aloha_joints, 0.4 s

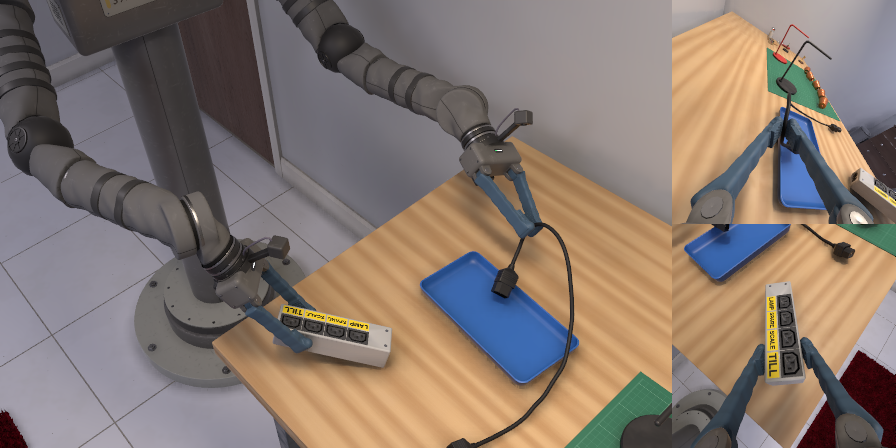R joints 62 15 -51 50 -138 72 -53, 784 -95 65, 41 40 -82, 79 -60 11, 50. L joints 41 11 1 57 -147 37 -22, 864 300 108, 93 -20 -30, -7 -92 39, 5. Camera 1418 -371 986, -61 34 -71, 55 83 -7
[0.719, 0.184, 0.011, 0.990, -2.567, 0.646, -0.382, 0.04, 1.090, 0.254, -0.888, 0.872, -2.406, 1.264, -0.929, 0.40]

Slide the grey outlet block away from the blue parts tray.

[0.463, 0.331, 0.035, 1.365, -2.381, 0.783, -0.430, 0.00, 1.124, 0.234, -0.946, 0.885, -2.277, 1.379, -1.216, 0.33]
